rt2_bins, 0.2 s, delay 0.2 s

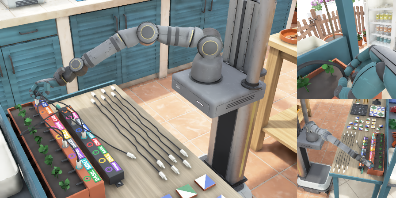R 757 -213 110, 70 45 -56, 54 -84 0, 1, tips 15 28 90, 16 47 91, 5 36 62. Base. Camera 954 982 841, -44 -72 -54, -85 52 0

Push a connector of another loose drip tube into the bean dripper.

0 128 129 123 128 128 128 255 128 128 128 128 128 128 128 128 126 128 128 128
